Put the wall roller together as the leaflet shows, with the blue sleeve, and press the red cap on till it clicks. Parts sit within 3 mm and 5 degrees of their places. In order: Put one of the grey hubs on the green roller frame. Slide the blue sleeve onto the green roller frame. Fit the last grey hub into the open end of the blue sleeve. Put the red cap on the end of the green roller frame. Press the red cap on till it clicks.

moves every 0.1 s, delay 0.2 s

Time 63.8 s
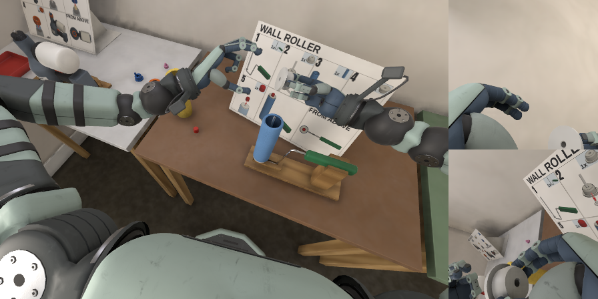C561 R535571331403478509497547588030t514517605i520560605m506559605r492536547e620543252 L515566332597521491478572434063t513499605i520423605m505423606r492466555e403555301 E513561

Rt500515497i499492499 L515502498
L519503498501501501500
L520503498
L520504497
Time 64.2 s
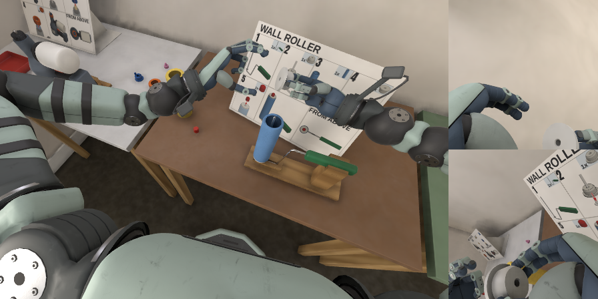C561 R535571331403478509497546588030t514517605i520560606m506559605r492536547e620543252 L520567332597522491478572434063t513499605i520423605m505423606r492466555e406555304 E513561

L518504497
L516503497500500500500
L512502497
L506501498
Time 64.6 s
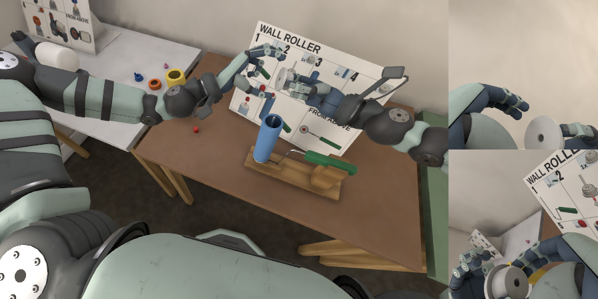C561 R535571331403478509497546588030t513517605i520560606m506559605r492536547e620543252 L528568332597522490477572435063t513499605i520423605m505423606r492466555e414555310 E513561

L502500498
hold
hold
hold
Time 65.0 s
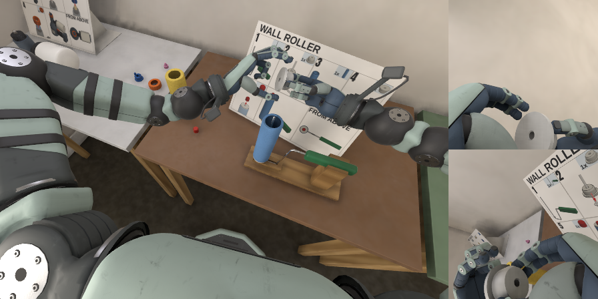C561 R535571331403478509497546589030t513517605i520560606m506559605r492536547e620543252 L531569331597522490477572435063t513499605i520423605m505423606r492466555e418555312 E513561

hold
L498499499
L498499500
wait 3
Lt500498500i500503500m500503500
